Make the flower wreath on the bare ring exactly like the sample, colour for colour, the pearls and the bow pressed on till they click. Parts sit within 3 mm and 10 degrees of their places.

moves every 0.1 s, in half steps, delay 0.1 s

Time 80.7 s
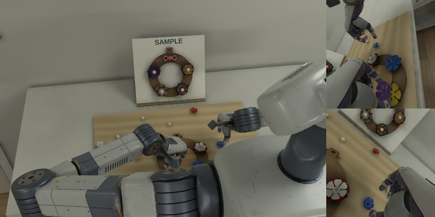C545 R561736448500600500482500598026t515519625i515576625m506543574r490540566l479539559e648674430 L516734415500600500424500435020t515478624i515429625m506457571r490460563l479460557e432677351

R499538503t500503500i500497500m500500499r500500499l500500499 L501514502
R500534500t500499500i500499500m500500501r500500501l500500501 L500514500
R500528500t500499500 L500516500
R500520500 L500518500
R500514500 L500516500
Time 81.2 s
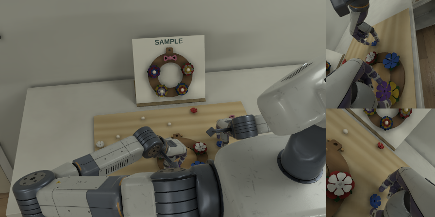C545 R561744449500600500482500598023t515520625i515573625m506543574r491540566l479539559e647678429 L516738415500600500424500435020t515478624i515429625m506457571r490460563l479460557e433678351

L500510500
hold
hold
hold
Rt500505500i500495500 Lt500498500i500502500
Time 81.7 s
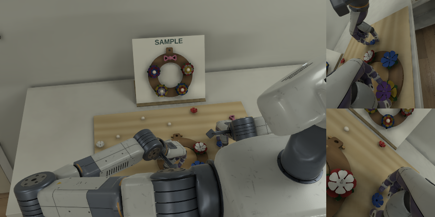C545 R561745449500600500482500598023t515520625i515573625m506543574r491540566l479539560e647678428 L516739415500600500424500435020t515478624i515429625m506457571r490460563l479460557e433679350

Lt500499500i500501500
Rt500505500i500495500 Lt500502500i500498500
Rt500505500i500495500 Lt500504500i500496500
Rt500505500i500495500 Li500496500
Rt500502500i500498500 Lt500503500m500500501r500500501l500500501
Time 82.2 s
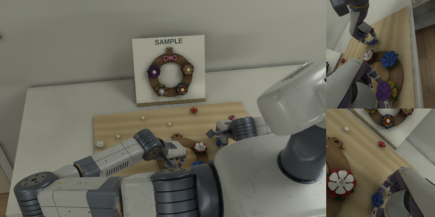C545 R561745449500600500482500598014t515526625i515568626m506543574r491540566l479539560e647678428 L516740415500600500424500435024t515481625i515426625m506457571r490460563l479460557e433679350

Rt500503499i500497499m500500499r500500499l500500499 Lm500500502r500500502
Rm500500498r500500498l500500498 Li500499500m500500503l500500502
Rt500505499i500495499 Lr500500502
Rm500500498r499500498l500501498 Ll500501501
hold
hold
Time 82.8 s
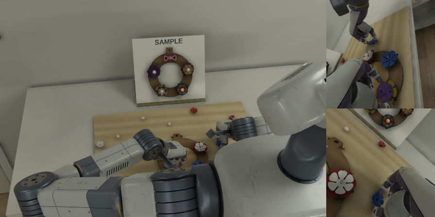C545 R561745449500600500482500598013t515527625i515567625m507543571r490540563l478540557e647678428 L516740415500600500424500435027t515483625i515424625m506457574r490460566l479461559e433679350

R500478500500498500500 L497478499
R494456499500494500500 L489460505
R473440492500486500500 L458458520500502500500
R448440485500480500500 L425474532500504500500
R419452478500476500500 L403484543500504500500
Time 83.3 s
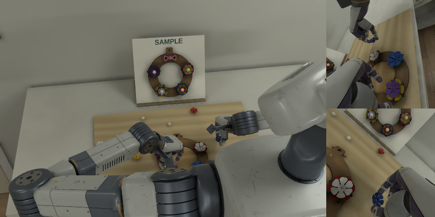C545 R556735447499600500473499596013t515527625i515567625m507543571r490540563l478540557e645673431 L509733418500600500423500436028t515483625i515424625m506457574r490460566l479461559e430672348

R400464475499476498500e422494520 L395490546500504500500
R393478472499476498500 L394494547
R393488472500474500500 L394496547500504500500
R393496472501474502500 L394498547
R393500472501476502500 L394500547500504500500
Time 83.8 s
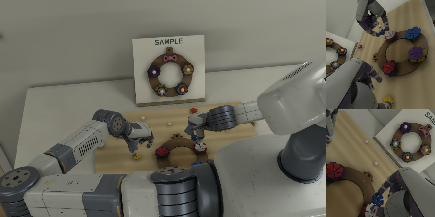C545 R530729440500600500453500588013t515527625i515567625m507543571r490540563l478540557e623672435 L482731430500600500421500439028t515483625i515424625m506457574r490460566l479461559e428666345

R393506472500476500500 L394502547500504500500
R399510473500476500500 L394504547
R420516480500476500500 L397506545501504502500
R444520486501480502500 L400508542501504502500
R473514492 L422512535e510510535
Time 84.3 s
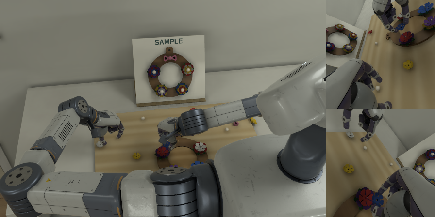C545 R507733435501600500436500577013t515527625i515567625m507543571r490540563l478540557e605672433 L456732441501600500419501441028t515483625i515424625m506457574r490460566l479461559e430669350

R491506497499496503500 L443514527498502501500
L470512513499502503500
hold
hold
L499498498500500500500
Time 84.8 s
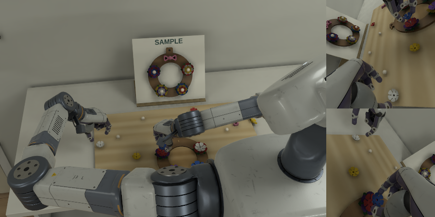C545 R506733434499600500435500576013t515527625i515567625m507543571r490540563l478540557e604673433 L448734445500600500418500442028t515483625i515424625m506457574r490460566l479461559e431670355

L500500500
hold
R500504500 L501508502t500497499i500502500
R500508500500502500500 L500518500t500496499m500500498r500500498l500500499
R500514500 L500530500t500498500m500499500r499500500l501500500
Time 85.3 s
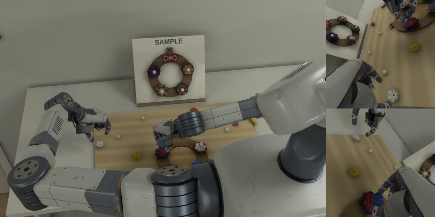C545 R506734434499600500435500576013t515527625i515567625m507543571r490540563l478540557e604673433 L448736445500600500418500442024t515480624i515425625m506457573r490460565l479461559e431671355

R500514500 L498538501t500498500i500502500m500500499r500500499l500500499
R500516500 L500538500t500499500m500500501r500500501l500500501
R501516502e499514496 L500532500t500498500i500502500m500500499r500500499l500500499
R501514502e499514496 L500524500t500501500i500500501m500500501r500500501l500500501
L500516500i500499500
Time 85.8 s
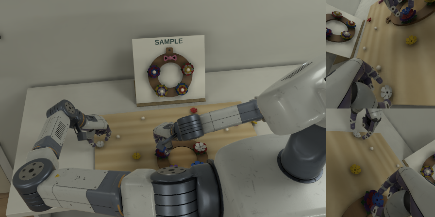C545 R506738434500600500436500577013t515527625i515567625m507543571r490540563l478540557e604676432 L448744445500600500418500442022t515478624i515427625m506457573r490460565l479461559e433675356

R500502500 L500508500
hold
hold
hold
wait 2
Rt500502500i501498500 Lt500496500i500504500
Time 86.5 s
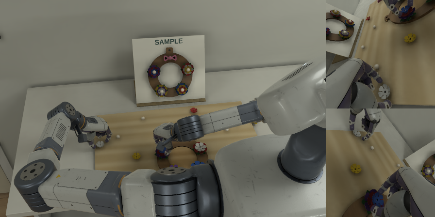C545 R506738434499600500436500577013t515527625i515566625m507543571r490540563l478540557e604676432 L448745445500600500418500442024t515480624i515426625m506457574r490460566l478461560e433675356

Rt500501500i500499500
Rt500498500i500502500 Li500504500
Rt500496500i500504500 Lt500497500i500504500
Lt500497500i500504500
Rm500500501r500500501l500500501 Li500504500
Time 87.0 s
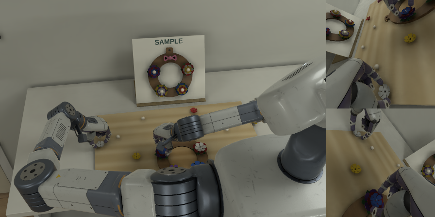C545 R506738434499600500436500577018t515523625i515570626m507543571r490540563l478540557e604676432 L448745445500600500418500442016t515475624i515432625m506457574r490460566l478461560e433675356

Rm500500502r500500502 Lt500497500i500504500
Rm500500502l500500502 Lt500501500i500501500
Rt501500500m500500502r500500502 Lt500499500i500502500m500500499r500500499l501500499
Ri500499500 Li500502499m500500498r500500498l501500498
Rl501499501 Lt500496499i500503499m500500497r500500497
Ll500499498
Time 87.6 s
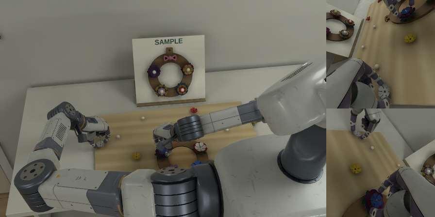C545 R506738434499600500436500577019t515523625i515571626m507543574r490540566l478540559e604676432 L448745445500600500418500442015t515475624i515434625m506457572r490460565l479461558e433675356

hold
Lt500497500
hold
Rt500498500i500502500
R507486503498502501500t500493500i500507500 L500484500500502500500
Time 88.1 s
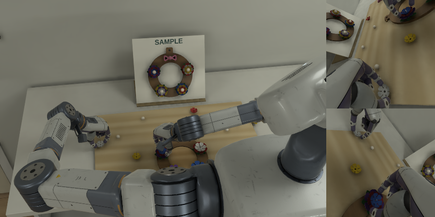C545 R506738434499600500436500577020t515522625i515571626m507543574r490540566l479539560e604676432 L448745445500600500418500442014t515474624i515434625m507457571r490460563l479460557e433675356

R515468507498504504500 L502464499500504500500
R544466521494510509500 L519446492500508500500
R574478536493514515500 L545442481500512500500
R600488550490516517500 L570450471500514500500e486472476
R606492551490516517500 L585464465500514500500e488476479
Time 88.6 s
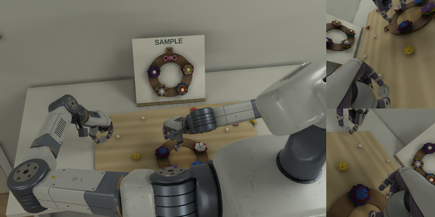C545 R519732441490599496443498582029t515516625i515577626m507543574r490540566l479539560e621675434 L456734442500600500414500449014t515474624i515434625m507457571r490460563l479460557e431670353

R607496552490516517500 L592476461500516500500
R606498551490516517500 L594484457500516500500
R606500551490518517500 L597490457499514498500
R610500553490518517500 L598492456499514498500
R610500553491516518500 L597496457499516498500
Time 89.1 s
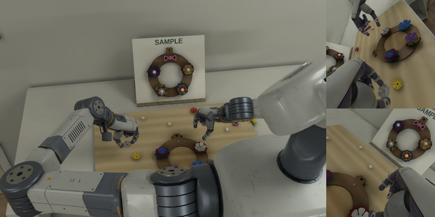C545 R546731454475596490456498590029t515516625i515577626m507543574r490540566l479539560e652674428 L480729431500600500408500460014t515474624i515434625m507457571r490460563l479460557e429668349

R608502554491516518500 L598498459500516500500
R607504552490516517500 L596502460500516500500
R607504552490518517500 L597504457499516498500
R607506552490518517500 L595510458499516498500e511516526
R606508551490516517500 L590512462500514500500
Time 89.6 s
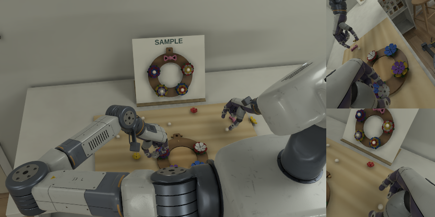C545 R572732467458590487470500595029t515516625i515577626m507543574r490540566l479539560e674670416 L504730420500600500404500473014t515474624i515434625m507457571r490460563l479460557e431672353

R610510553490516517500 L575514468500514500500
R610510553491518518500 L554518477499512498500
R606514551490518517500 L530514487499508498500
R599518548491516516500
R581522539491516516500
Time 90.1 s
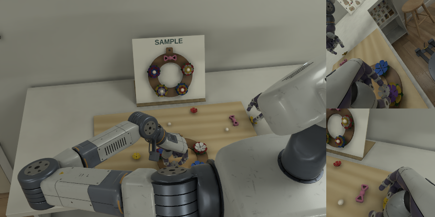C545 R599735479443581487484505599029t515516625i515577626m507543574r490540566l479539560e685664408 L517733415500600500402500482014t515474624i515434625m507457571r490460563l479460557e434676358

R558528528493514515500
R532522514497510509500 L500500500
R515512507498504504500
hold
hold
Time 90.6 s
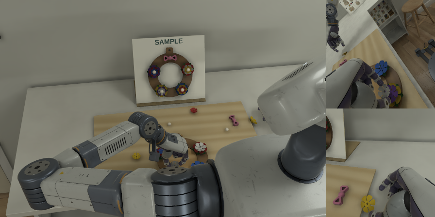C545 R607739484437577488490507599029t515516625i515577626m507543574r490540566l479539560e686667405 L517733415500600500402500482014t515474624i515434625m507457571r490460563l479460557e434676358

hold
hold
R491508497 L503504501498500508500
R482518495502500499500 L504506502497500514500
R477528494 L506508501496498515500
R475530495e482504520 L504508502496498515500
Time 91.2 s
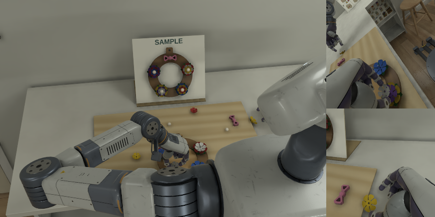C545 R605741483437577489490507599029t515516625i515577626m507543574r490540566l479539560e684667407 L517734415494600498402494482014t515474624i515434625m507457571r490460563l479460557e435677361

R479526495 L503510501
R483520497 L500512500498500504500
R491516497 L500514500
R492510498 L500514500
L500512500
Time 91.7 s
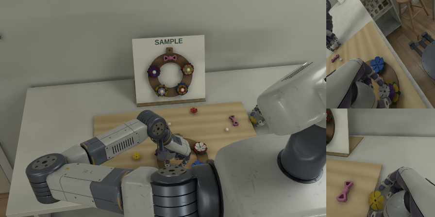C545 R600746482437577489490507599029t515516625i515577626m507543574r490540566l479539560e681669410 L517737415489599496403488481014t515474624i515434625m507457571r490460563l479460557e437678363

hold
hold
hold
Lt500499500i500501500
Lt501500500i501500500
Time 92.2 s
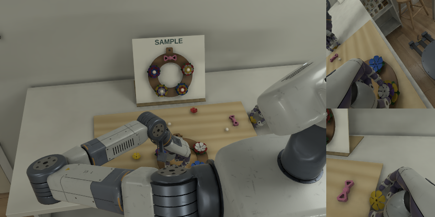C545 R600747482437577489490507599029t515516625i515577626m507543574r490540566l479539560e681669410 L517738415489599496403488481014t515474624i515433625m507457571r490460563l479460557e437679363

Lt500502500i500498500
Lt500504500i500496500
hold
Lm500500501r500500501l500500501
Lm500500502r500500502
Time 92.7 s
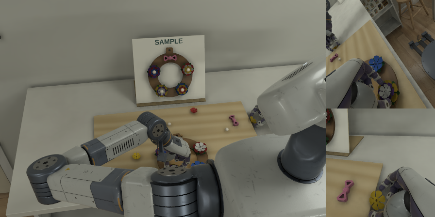C545 R600747482437577489490507599029t515516625i515577626m507543574r490540566l479539560e681669410 L517738415489599496403488481020t515478625i515429625m506457571r490460563l479460557e437679363

Li500499500m500500502l500500502
Lm500500502r500500502
hold
L498490501500498500500m500500501l500501501
L495472503502496499500
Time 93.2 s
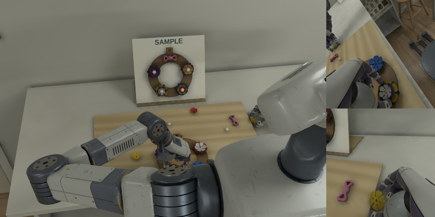C545 R600747482437577489490507599029t515516625i515577626m507543574r490540566l479539560e681669410 L517738415489599496403488481021t515478625i515428625m507457573r490460566l478460559e437678363

L475462513502490496500
L445466526504482495500
L417474538503476493500
L405482546503476493500
L401490550504476492500
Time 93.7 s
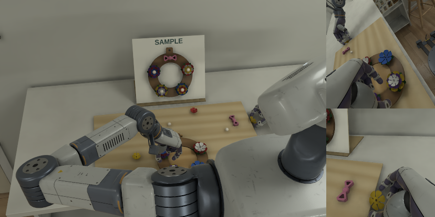C545 R600747482437577489490507599029t515516625i515577626m507543574r490540566l479539560e681669410 L505730421493600497406492468021t515478625i515428625m507457574r490460566l478461560e432672355

L402496548504476492500
L412502542503476493500
L432508532504480495500
L456510521502486496500
L478506510502492499500
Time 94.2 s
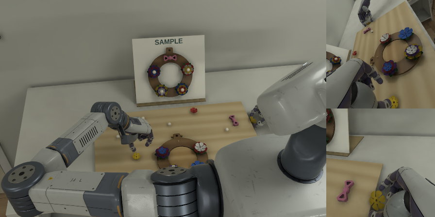C545 R600747482437577489490507599029t515516625i515577626m507543574r490540566l479539560e681669410 L484731432499600499413499450021t515478625i515428625m507457574r490460566l478461560e429669349

hold
hold
L502500499
Rt500508500i500494500
hold
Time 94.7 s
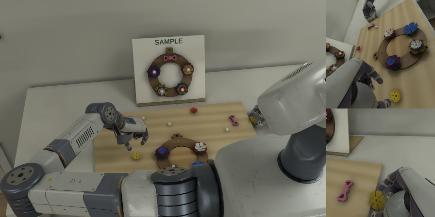C545 R600747482437577489490507599029t515516625i515577626m507543574r490540566l479539560e681669410 L483731432500600500414500448021t515478625i515428625m507457574r490460566l478461560e429669349

Rt500508500i500494500
Rt500503499i500497499
Rt500502499i500497499m500500499r500500499l500500499
Rt500505500i500494500m500500501r501500500l501500500
Rt500503500i500496500l500500501
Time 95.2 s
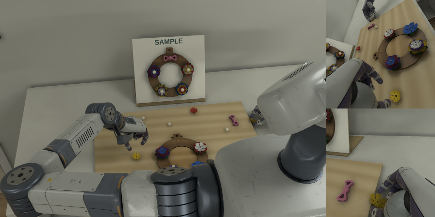C545 R600747482437577489490507599016t515525624i515569625m507543573r490540566l479539559e681669410 L483731432500600500414500448021t515478625i515428625m507457574r490460566l478461560e429669349

Rt500504500i500496500r500500501l500500501
Rt499504500i500495500
hold
Rt500504500i500495500
Rt500504500i500495500
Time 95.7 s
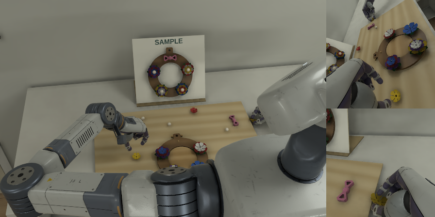C545 R600747482437577489490507599006t515531624i515562626m507543575r490540566l479539560e681669410 L483731432500600500414500448021t515478625i515428625m507457574r490460566l478461560e429669349

Rt500499500i500495500
Rt500499500i501494500
Ri501494500
Ri501493500
Rt500503500i500497499m500500499r500500499l500500499
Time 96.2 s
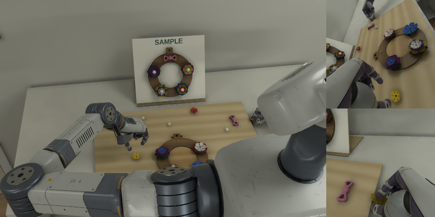C545 R600747482437577489490506599004t515531625i516556626m507543575r490540566l479539560e681669410 L483731432500600500414500448021t515478625i515428625m507457574r490460566l478461560e429669349

Rt500503499m500500498
Rt500506499i500499499r500500498
Rt500505499l501500499
hold
hold
Rt500502499 Lt500502500i500498500
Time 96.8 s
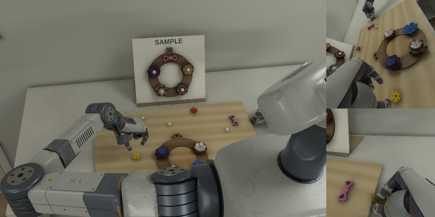C545 R600747482437577489490507599000t515532625i517550625m507543573r490540564l479539558e681669410 L483731432500600500414500448021t515478625i515428625m507457574r490460566l478461560e429669349

Rt501500500l499500500
Rt500498500i499503501
Rt500496500i499505501
Rt500491500i498515501r500500501l501500501
Rt500479499i498531499m500500501l501500501
Rt500484500i499529498r500500501
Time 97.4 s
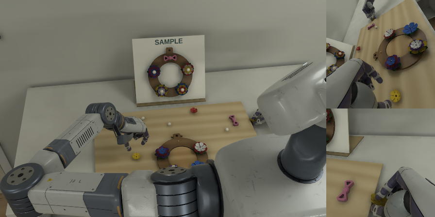C545 R600747482437577489490507599011t515524625i516557626m507543573r490540565l478539559e681669410 L483731432500600500414500448023t515480625i515426625m507457574r490460566l478461560e429669349

Rt500494500i500521497r500500501
Rt500502500i500503500
Ri500497501
R503496501t500502500i500495501 L500506500
R508488502 L500520500
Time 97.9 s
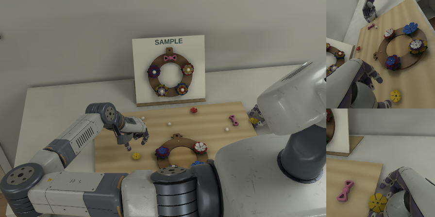C545 R600747482437577489490507599031t515515625i515580625m507543574r490540566l479539559e681669410 L483731432500600500414500448023t515480625i515426625m507457574r490460566l478461560e429669349

R517478503 L500524500
R525468505
R528466505
R527468503
R518476502
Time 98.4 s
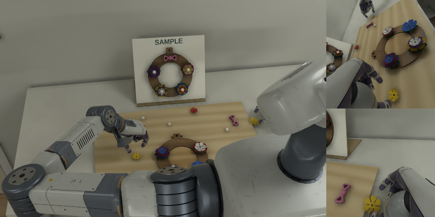C545 R605740483437577489490507599030t515516625i515578625m507543574r490540566l479539559e685666406 L483734432500600500414500448023t515480625i515426625m507457574r490460566l478461560e430670349

R508488502
hold
hold
hold
R493498497503498486500e493474517
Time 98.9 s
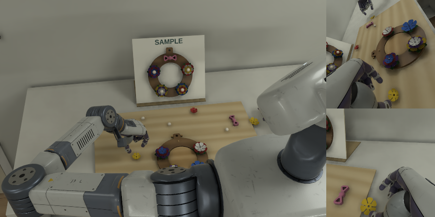C545 R607738483437577489490507599030t515516625i515578625m507543574r490540566l479539559e686665406 L483734432500600500414500448023t515480625i515426625m507457574r490460566l478461560e430670349

R489496495508496473500
R484490494510494466500
R483492493511494463500
R478490493511496460500
R478490493511496460500
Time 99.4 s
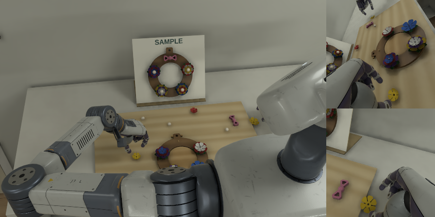C545 R604737482462592493487502599030t515516625i515578625m507543574r490540566l479539559e683661410 L483734432500600500414500448023t515480625i515426625m507457574r490460566l478461560e430670349

R481494494509494464500
R484498494510494469500
R491502497507496478500
R496500498 L502500499502500499500
hold
